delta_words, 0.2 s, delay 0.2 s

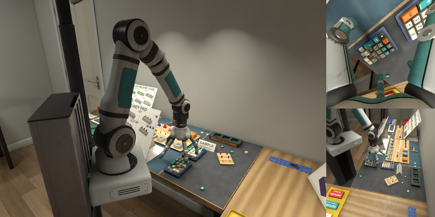R 77 558 881, 0 100 0, 77 0 -64, 149, tips 0 -82 147, 113 -37 129, 49 67 147, -49 66 147, -113 -37 129. Base. Camera 644, -1 34 94, 100 2 0

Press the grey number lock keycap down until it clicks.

R right 5 down 2 near 1 ccw 3 close 28t500511500i500500500m491486500r511486500l500500500 B500500500
